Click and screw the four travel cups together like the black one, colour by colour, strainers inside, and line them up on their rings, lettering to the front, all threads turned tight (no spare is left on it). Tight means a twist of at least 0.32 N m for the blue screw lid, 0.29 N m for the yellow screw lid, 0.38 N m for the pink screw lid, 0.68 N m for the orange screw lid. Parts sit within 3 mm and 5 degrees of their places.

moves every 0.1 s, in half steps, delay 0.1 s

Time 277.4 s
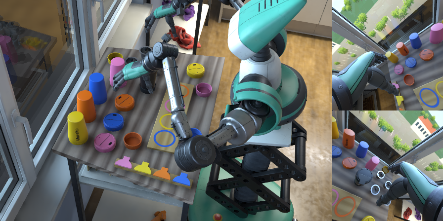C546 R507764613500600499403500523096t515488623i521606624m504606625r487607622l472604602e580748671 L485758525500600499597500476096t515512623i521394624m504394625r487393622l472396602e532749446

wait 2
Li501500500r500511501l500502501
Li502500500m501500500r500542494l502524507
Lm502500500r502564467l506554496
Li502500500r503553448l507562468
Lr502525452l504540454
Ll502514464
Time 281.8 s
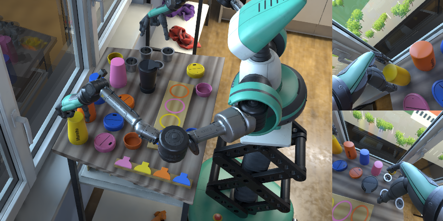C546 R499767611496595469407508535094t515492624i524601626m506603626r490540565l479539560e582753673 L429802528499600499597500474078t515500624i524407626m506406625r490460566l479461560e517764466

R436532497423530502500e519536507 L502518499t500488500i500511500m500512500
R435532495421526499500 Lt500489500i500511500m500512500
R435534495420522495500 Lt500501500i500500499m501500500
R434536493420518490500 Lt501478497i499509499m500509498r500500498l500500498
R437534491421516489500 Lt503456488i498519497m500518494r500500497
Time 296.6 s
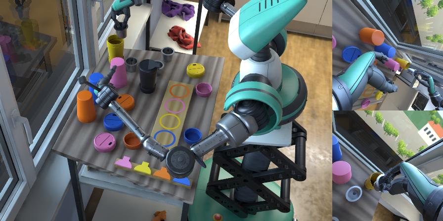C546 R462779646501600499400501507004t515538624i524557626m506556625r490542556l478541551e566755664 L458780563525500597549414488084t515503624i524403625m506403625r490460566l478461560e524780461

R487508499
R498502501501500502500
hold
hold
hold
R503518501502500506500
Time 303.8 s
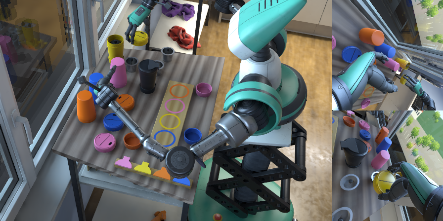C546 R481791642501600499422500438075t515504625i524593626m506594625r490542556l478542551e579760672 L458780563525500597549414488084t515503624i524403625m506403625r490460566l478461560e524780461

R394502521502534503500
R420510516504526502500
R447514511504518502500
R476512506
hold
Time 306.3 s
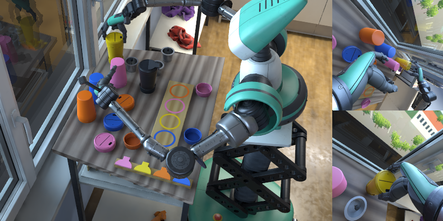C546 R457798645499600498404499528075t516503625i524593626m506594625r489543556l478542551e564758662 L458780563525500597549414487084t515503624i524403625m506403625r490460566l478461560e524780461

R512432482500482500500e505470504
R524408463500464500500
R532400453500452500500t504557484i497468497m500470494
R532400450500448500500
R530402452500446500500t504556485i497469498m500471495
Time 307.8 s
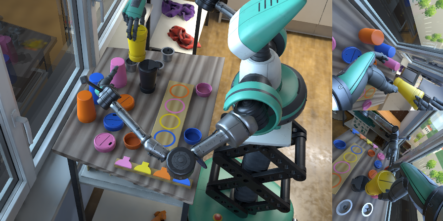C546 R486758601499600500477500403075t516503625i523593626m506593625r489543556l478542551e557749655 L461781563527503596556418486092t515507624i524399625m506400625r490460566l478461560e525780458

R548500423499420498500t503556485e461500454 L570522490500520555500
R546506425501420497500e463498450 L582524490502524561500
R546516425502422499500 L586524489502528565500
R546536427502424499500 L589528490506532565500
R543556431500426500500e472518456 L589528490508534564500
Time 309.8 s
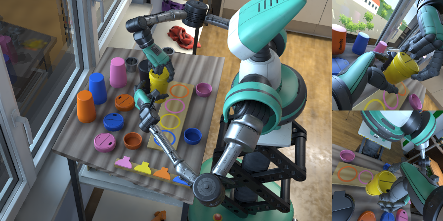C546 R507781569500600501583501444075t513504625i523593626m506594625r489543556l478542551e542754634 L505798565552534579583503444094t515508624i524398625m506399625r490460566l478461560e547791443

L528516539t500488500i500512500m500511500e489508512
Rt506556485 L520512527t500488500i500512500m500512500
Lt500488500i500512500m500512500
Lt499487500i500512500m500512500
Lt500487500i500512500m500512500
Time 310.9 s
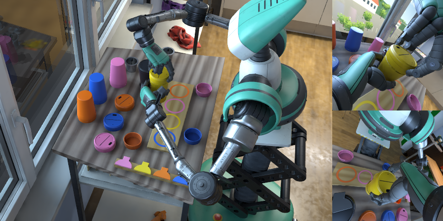C546 R507781569499600500579500439075t514504625i523593626m506594625r489543556l478542551e543755636 L508800570552534579583503444058t515489624i524416625m506415625r490459564l479460558e545792445

R503500501498576501500e540500565 Lr500500497l500500498
R503498501498588504500t507556485 Lr500500497l500500498
R503498501498592504500
R503500501497594502500e556486564 Lt506446479i498530494m500529492r500499497l500499498
R503500501498596501500 Lt506447480i498529494m500528492l500499498
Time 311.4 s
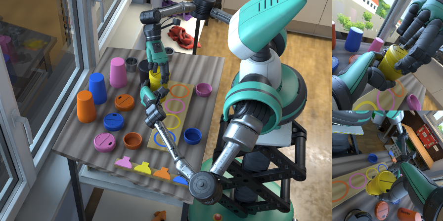C546 R507781569498600500524500403075t514504625i523593626m506594625r489543556l478542551e553755651 L508800570552534579583503444058t515489624i524416625m506415625r490460560l479460554e545792445

R503498501499596503500 Lt505449482i498528495m500527493r500499498l500499498
R502498499498594504500 Lt505450483r500499498l500499498
R502500499498594504500e535456520 Lt504451483i497527495m499526493
R502500499498594501500
R502500499498594501500 Lr500499499
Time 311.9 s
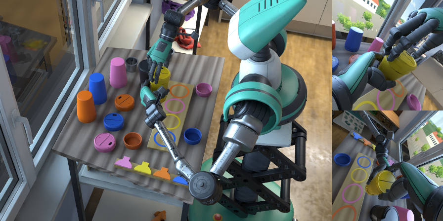C546 R508781569497600500443498418075t516504625i523593626m506594625r489543556l478542551e564747662 L508800570552534579583503444058t515489624i524416625m506415625r490458557l478459551e545792445

R502502499499596503500
R500500500499596503500e473450458 Lt505449482i498528495
R501498497499594503500
R501498497498594501500
R501498497498596501500
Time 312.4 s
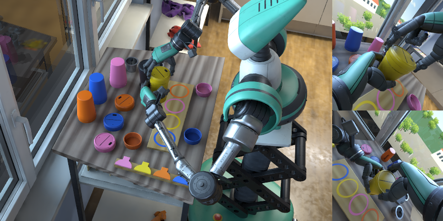C546 R508782569496600502401497487075t516504625i523593626m506594625r489543556l478542551e560735654 L509800571552534579583503444058t516489624i523416625m506415625r490457556l478459551e545793445

R499500498498596501500e453466413
R499500498499590503500e467458416
R500500500501580502500e485444419 L500498500
R500500500501566502500e495450429
R500498500501548502500e499464448
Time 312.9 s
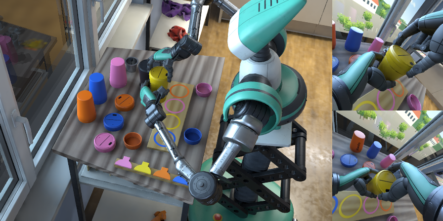C546 R508782568497600503423496563075t516503625i523593626m506593625r489543556l478542551e551725633 L508800570552534579583503444058t515489624i523416625m506415625r490457556l478459551e545792445

R501500502500528500500t501531497i498484500m501485498
R501498502t500501500i500500501m500499500e502490489
R501496502t500499500i500501500m500501500
Rt500499500i500502500m500502500
Rt500499500i500502500m500502500
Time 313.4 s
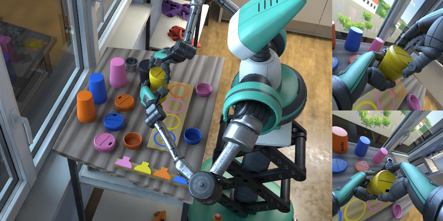C546 R508782568498600503440496580079t516501624i524594626m506595625r489543556l478542551e551719626 L508800571552534579583503444058t515489624i523416625m506415625r490457556l478459551e545792445

Rt500499500i500502500m500503500
Rt500493499i500508499m500508500r500499502l500499503
Rt499486498i500509499m500510500r500498506
R500500500500494500500t499489499r500499505l501498506
R500500500500482500500t499496500l501499503
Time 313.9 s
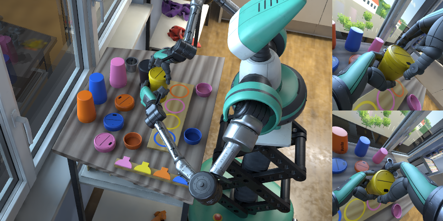C546 R508781568498600504440496580094t516493624i524603625m506603626r490541558l478541553e551719626 L508800570552534579583503444058t515489624i523416625m506415625r490457556l478459551e545792445

R500500500500462500500r500500502l500500503
R503500501500444500500t500503501r500500502l500500502
R503500501499430498500m500498500e529506562 Lt504450483
R503500501501422497500i500501500m500497500r500500502
R501500502502418499500i500499500r500500502l501500501
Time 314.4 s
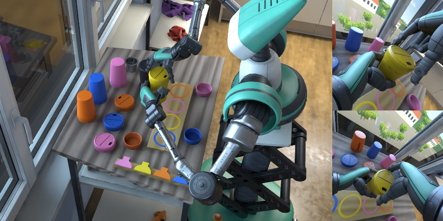C546 R508782568497600503414496551096t515490624i524604625m506606625r490541563l478540558e555720636 L508800570552534579583503444058t515489624i523416625m506415625r490457556l478459551e545792445

R501500502502418499500
R501500502500418500500l501500501e539536570
R501498502499418498500i500501500r500499501
R501498502501418497500l500499501
R501500502501418497500
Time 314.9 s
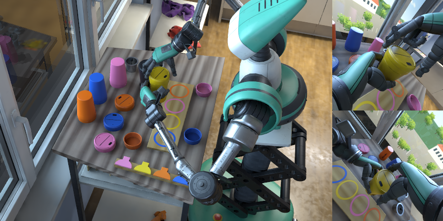C546 R508781569497600502404497472096t515490624i524604625m506604625r490541565l479540559e565731657 L508800570551534579583503444058t515489624i523416625m506415625r490457556l478459551e545792445

R499500503499418498500
R499500503499418498500e504542521
R498498501502418499500
R498498501502416499500
R500502500501420497500
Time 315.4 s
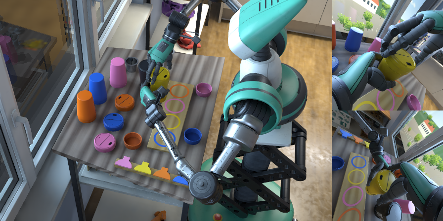C546 R508781569497600501441499419096t515490624i524604625m506604625r490540566l478539560e566740661 L508800571551534579583503444058t515489624i523416625m506415625r490457556l478459551e545792445

R498500501499424498500
R498500501500436500500t500507501i500495501m500495500e469518477
R500500500500454500500t500512501i500489501m500489500
R502498499502474499500t500513500i500489500m500488500
R502498499500488500500t500510500i500491500m500488500
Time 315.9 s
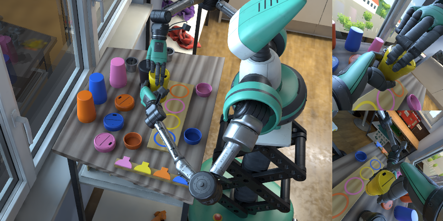C546 R507782569498600499498499400087t515496625i524598626m506599625r490540566l478539560e559748657 L508800570552534579583503444058t515489624i523416625m506415625r490457556l478459551e545792445

Rt499498500i500503500m500500499
Rt500521501i500493502m500490500r500500499l501500499
Rt502545495i499480501m500480497r500500497l501500497
Rt504560485i498469499m500470495
Rm500469494r500500497
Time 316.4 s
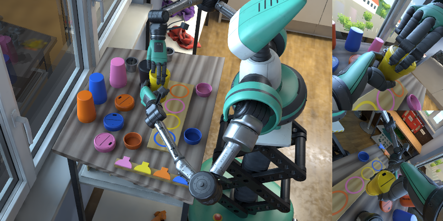C546 R507782569498600499503499400076t516503625i524594626m506594625r490540565l479539559e558748656 L508800570551534579583503444058t515489624i523416625m506415625r490457556l478459551e545792445

Rt504558484i498470498m500468494r500500497l501501497
hold
Ri497470498r500500497
Rr500501497l500500498
R500498500500508500500
R500498500500520500500r500501497l500500498
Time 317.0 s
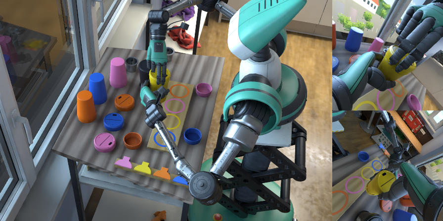C546 R507782569498600499502499400074t516504625i524593626m506594625r490540559l479540554e558748657 L508800570551534579583503444058t515489624i523416625m506415625r490457556l478459551e545792445

R503498501500538500500
R503498501499558503500
R502500499499574503500r500501499l500501499e537468524
R502500499497584502500
R502498496497590502500e528444503
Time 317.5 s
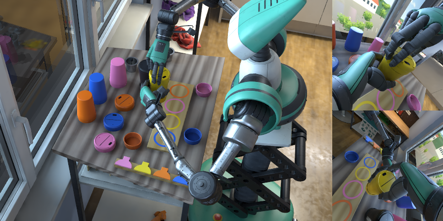C546 R508782569497600500464499407074t515504625i524593626m506594625r490541557l479540552e564744661 L508800571552534579583503444058t515489624i523416625m506415625r490457556l478459551e545792445

R502498496497594502500r500501499l500501499 Lt506450482
R502498496498594501500
R501500497498594501500
R498500497497594502500
R498500497497596502500e464448433 Lt505448482m500527493
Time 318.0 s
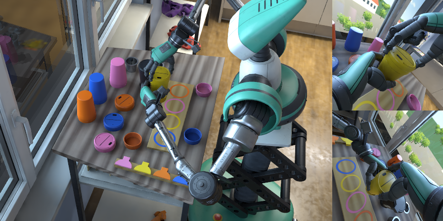C546 R508782568497600501404497471074t515504625i524593626m506594625r490542556l478542551e564728654 L509800570552534579583503444058t515489624i523416625m506415625r490457556l478459551e545792445

R499500498499590503500
R499498498501582502500
R499500498498566501500
R499498498498550501500e480482451
R498500501500540500500
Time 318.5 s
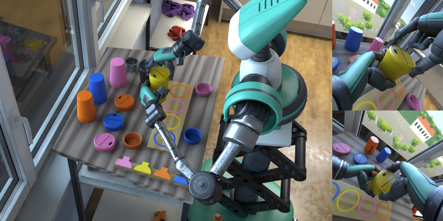C546 R508782568496600502407496536074t513504625i525592626m507594625r490542556l478542551e557721640 L509800570552534579583503444058t515489624i523416625m506415625r490457556l478459551e545792445

R500498500500534500500t510558484r499501500
R500500500500528500500
R501500502500520500500t513558484 Lt506448481i498529494
R501500502500516500500
R501498502500514500500t515558484i495471498 Lt506447480i498530494m499528492
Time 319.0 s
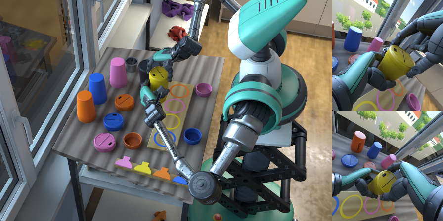C546 R507782568496600502419496559074t510504625i526592626m508594625r489543556l478542551e554719633 L509800571553534578582503443058t515488624i524416625m506415625r490457556l478459551e545793446

R500498500500512500500
R500500500500514500500 Lt507446479m499529492
R500500500500514500500
R500500500500514500500
R501500502500514500500
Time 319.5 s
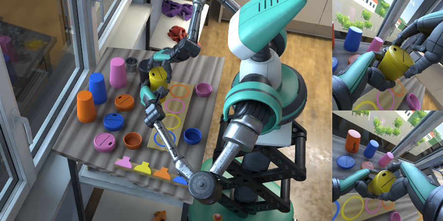C546 R507782568496600503425495566074t514504625i525592626m507594625r489543556l478542551e553719630 L509800571553534578582503443058t514488624i524416625m506415625r490457556l478459551e545793446

R501498502500514500500t512558483i495471498m498468493
R500498500500498500500 L500498500500500500500
hold
L500500500
hold
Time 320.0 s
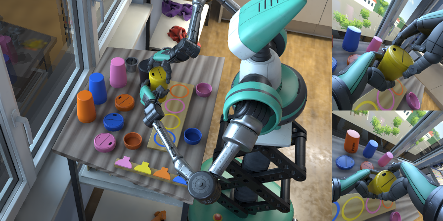C546 R507782568496600503426495567074t516504625i524592626m506593625r489543556l478542551e553719630 L509800571555534576581502441057t514488624i524416625m506415625r490457556l478459551e544793446

R502500499 Lt509447480i497531494
hold
R500498500500502500500 Lt506463491i498520498m500520496
R500498500500496500500 L499498498t501491500i499505500m500505500
R500498500500490500500 L498498497t499501500i500499500m500499500
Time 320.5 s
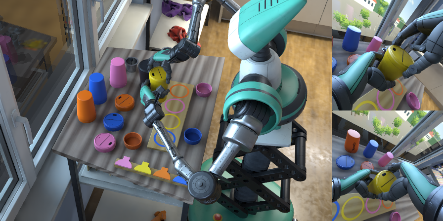C546 R507782568496600503425495566074t517504625i524592626m506593625r489543556l478542551e553719630 L509800571555534577581503441058t514488624i525415626m506414626r490457556l478459551e544793446

R503500501500488500500 Lt500501500i500499500m499499500
R501498502500490500500t502558484m500470495 Lt500501500i500498500m500498500
R500498500 Lt500501500i500498500m500497500
Rt496557484 Lt501506500i500493500m500494500r500501502l500501501
Lt501513499i500488499m500489499r500502504l501503503
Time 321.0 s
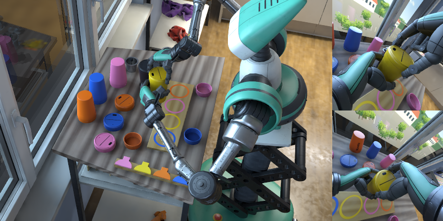C546 R507782568496600503420495559073t526504625i521593626m503592625r489543556l478542551e554720632 L508800570553534578582503443066t514492624i524411626m506411626r490458556l478459551e545793446

Rt494557484i500470498m502471494 L497498495t501515500i499487500m500485500r500501504l501502505
L486490478m500487500r500501506
R502498499500494500500t494557484m503470494 L469482460498500501500t501499500i499501500m500499500
R504500495500482500500 L455474448493498500500i500506500m500506499r500501505l500499503
R506500491499466498500 L438472452481494500500i500506499m500508499r500500502l500500504
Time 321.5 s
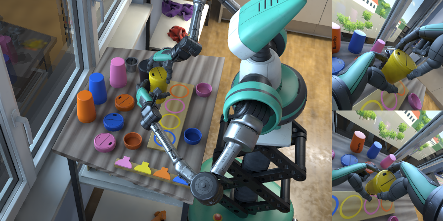C546 R508783567496600503416495555074t517504625i524593626m506593625r489543556l478542551e554720633 L503797563553536577582502443086t515503624i523403626m506400626r490460564l479461556e546790443

R510500489499446498500e519506540 L416476474459488503500t500498500m500506500r500500502l500500502e456468517
R512502485501430497500 L399480494441480505500i500501500r500500501l500500501e428470547
R513502484501422497500 L389480505432474506500l500500501
R515502483501420497500 L386480505432470509500
R514502481501418497500 L386480505431466511500
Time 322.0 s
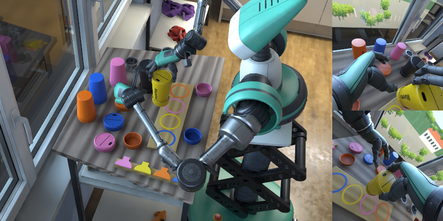C546 R510783564497600502400497505074t514504625i524592626m506594625r489543556l478542551e558723643 L479793559541567562590482460080t515501624i524405625m506406625r490460566l478461559e533783451

R513500480499418498500e521540551 L389484505433464515500
R514502481499418498500e517540541 L391488509435462518500
R514502481499418498500e513538535 L392494510438460521500
R514502481498418497500 L394504509441460524500
R513500480498418497500 L405514507449464524500
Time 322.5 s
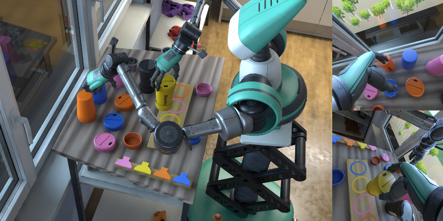C546 R514784559498600501423499436074t514504625i524592626m507594625r489543556l478542551e562733655 L449792558515596524599484503080t515501624i524405625m506406625r490460566l478461560e514769477

R513502480499418498500 L426518507461472521500
R513502480497418499500 L451516506472480516500
R513502480497418499500 L478510503
R513502480497418499500t505558484i497471498e462542470
R513502480497420499500e460534461 L500502500498500501500e500494500
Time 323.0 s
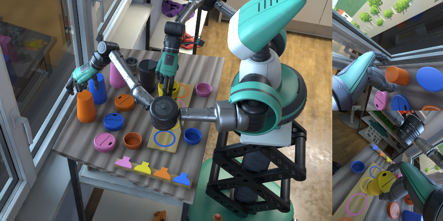C546 R517785554500600499486499401074t514504625i524592626m507594625r489543556l478542551e557745654 L434795558501600500597499524080t515501624i524405625m506406625r490460566l478461560e510762498

R512502482499428498500e463526457
R510500486500446500500
R507500493498464501500
R505500497
R502498499500496500500
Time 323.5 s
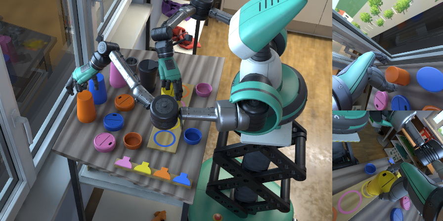C546 R520785550501600497535497406074t514504625i524592626m507594625r489543556l478542551e549752645 L434795558501600499597499524080t515501624i524405625m506406625r490460566l478461560e510761498

R500498500
Rt506558484 L502498499
R500504500
R502518499500506500500
R502534499499510503500
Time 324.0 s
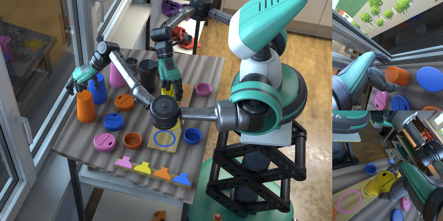C546 R520786550501600497535497406074t516504625i524592626m506593625r489543556l478542551e548752645 L434795558501600499597499524080t515501624i524405625m506406625r490460566l478461560e510761498

R502544499
R500542500
R500528500500502500500
R500516500
hold
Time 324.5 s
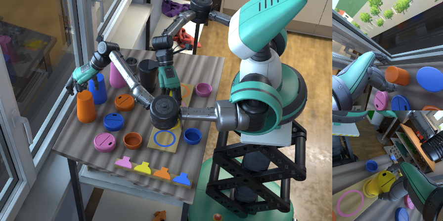C546 R520796550500600497530497405074t516504625i524592626m506593625r489543556l478542551e549757646 L434795558501600499597499524080t515501624i524405625m506406625r490460566l478461560e510761498

R503502501t502540494i497481500m500479497
Rt500509500i499496500m500495500
R500502500t500499500i500501500m500501500e500494500
Rt500499500i500501500m500501500
R500502500t500499500i500502500m500502500
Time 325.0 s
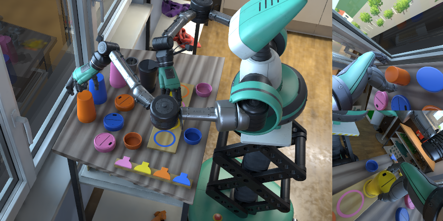C546 R520796550500600497530497405078t516501625i524594626m506595625r489543556l478542551e549757647 L434795558501600499597499524080t515501624i524405625m506406625r490460566l478461560e510761498

Rt500499500i500502501m500502501
Rt500495499i500507500m500507500r500499502l500499501
Rt499487499i500509499m500510500r500500504l501498505
R502492499t499489499r500499504l500499504
R502470499t499495500i499504499r501497504l501498504
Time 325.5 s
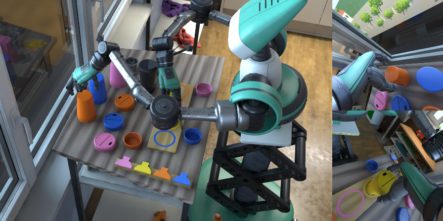C546 R520797550500600497530497405096t516492624i524603625m506604626r490543559l478540553e549757647 L434795558501600499597499524080t515501624i524405625m506406625r490460566l478461560e510761498

R498452501497506499500m500500499r501498504l501499504 L501502497
R489452509489524498500m500498500r500499504l501499504 L502514492501498502500
R480464520480546494500t500501500i500499500m500496500r500500504l500501503e539496549 L502530489501496502500
R475478528471562492500i500497501r500500502l500500502e557504566 L501540494
R473490532467570493500m500498500r500500502e565512567 L500542500t500495500i500503500m500504500
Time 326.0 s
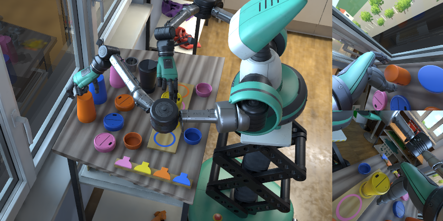C546 R517787552501599487508487401096t515491624i524604625m506603625r490540565l478539559e553754651 L434799557500600499597500526080t515501624i524405625m506406625r490460566l478461560e510763496

R473494532467572493500e569510562 L500538500t500490500i500509500m500509500
R472494530466572489500e567502552 L500530500t500487500i500512500m500512500
R471494529466570484500e561494542 L501514497t500488500i500511500m500512500
R473496527465568480500e551490531 Lt500489500i500511500m500512500
R471496529462566475500e545492525 Lt500497500i500501500m500502499
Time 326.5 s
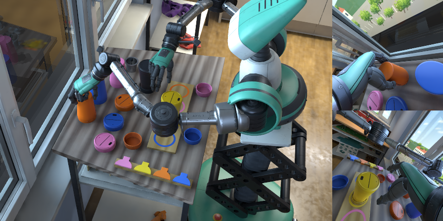C546 R509785559494591459446463425096t515491624i524602625m506602625r490540566l479539560e570755667 L434807557500600499597500526058t515490624i524417626m506417626r490460566l478461560e511767495

R471494529462564470500 L500500500t501474496i499511499m500511497r500500498l501500498
R472496530462562467500 Lt504452485i498521496m500521493r500500497
R471496529461562466500 L500494500t506442477i497528494m499528491l501500497
R471496529459560462500 L500474500t506444478i497528494r500500497l501500497
R469498530458556458500 L500448500t506443476i497532492m500531489r500500497
